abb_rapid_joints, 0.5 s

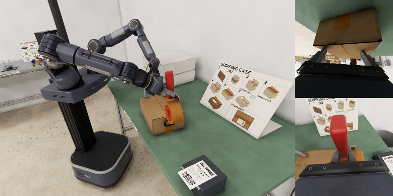R joints 28 57 33 66 -3 23 -61, 744 -220 261, 67 46 -58, 59 -81 4, 22. L joints 8 65 16 82 25 24 79, 583 -7 120, 20 -69 -70, 96 28 0, 110. Torso joints 586. Base. Camera 914 -899 621, -35 81 -48, 93 35 -9
T_ROB_R: MoveAbsJ [28.0,56.5,32.7,66.2,-3.4,22.8,-61.1], vmax, fine, tool0;
T_ROB_R: g_MoveTo 21.8;
T_ROB_L: MoveAbsJ [8.3,65.4,16.1,82.5,25.0,23.8,78.9], vmax, fine, tool0;
T_ROB_L: g_MoveTo 110.0;
Set_torso [585.9];
Set_base [0.0,0.0,0.0];

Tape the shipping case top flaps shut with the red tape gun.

T_ROB_R: MoveAbsJ [26.0,52.3,32.0,65.7,-2.3,27.0,-57.0], vmax, fine, tool0;
T_ROB_R: g_MoveTo 0.5;
T_ROB_L: MoveAbsJ [7.9,66.0,15.5,82.2,24.8,23.5,79.1], vmax, fine, tool0;
